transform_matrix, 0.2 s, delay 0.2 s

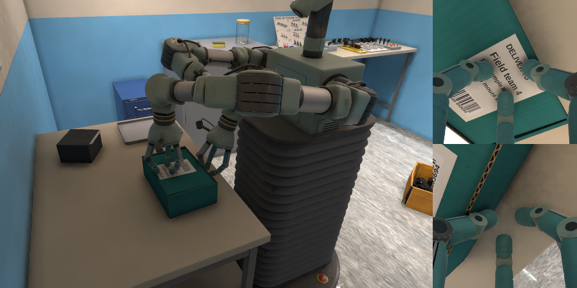R 393 18 44, 41 2 -91, -91 -5 -41, 22, tips 0 -17 146, 18 10 146, -18 9 146. L 532 23 91, 3 0 -100, 100 5 3, 32, tips 0 28 149, 20 -10 147, -19 -10 146. Base. Camera 726 757 602, -38 -78 -50, -91 42 3
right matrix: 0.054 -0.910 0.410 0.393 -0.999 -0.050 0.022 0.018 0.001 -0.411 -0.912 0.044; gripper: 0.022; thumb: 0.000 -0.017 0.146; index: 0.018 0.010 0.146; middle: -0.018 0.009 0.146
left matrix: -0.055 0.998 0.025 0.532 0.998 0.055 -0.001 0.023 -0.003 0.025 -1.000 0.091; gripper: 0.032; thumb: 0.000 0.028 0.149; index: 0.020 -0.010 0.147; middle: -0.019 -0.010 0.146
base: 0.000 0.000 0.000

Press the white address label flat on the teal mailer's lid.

right matrix: 0.054 -0.910 0.410 0.395 -0.999 -0.049 0.021 0.018 0.001 -0.411 -0.912 0.043; gripper: 0.025; thumb: 0.000 -0.023 0.147; index: 0.017 0.010 0.146; middle: -0.018 0.010 0.146
left matrix: -0.055 0.998 -0.003 0.483 0.998 0.055 0.001 0.021 0.001 -0.003 -1.000 0.083; gripper: 0.023; thumb: 0.000 0.013 0.143; index: 0.019 -0.010 0.147; middle: -0.019 -0.011 0.146
